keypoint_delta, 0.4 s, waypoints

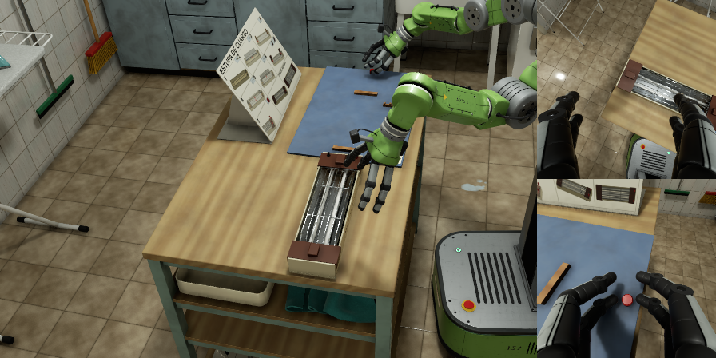R 245 1202 1973, -73 68 1, 1 0 100, 26, tips 18 -21 146, 18 21 147, -18 21 146, -18 -21 147. L 118 972 1081, -44 90 -4, -13 -1 99, 126, tips 18 74 147, 18 -74 147, -18 -74 147, -18 74 147. Base. Camera 1246, -7 65 75, 99 10 0

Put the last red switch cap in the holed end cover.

R500508500500500515500500487t500507500i500492499m500493500r500508500 L500500500500499500500500500 B500500500
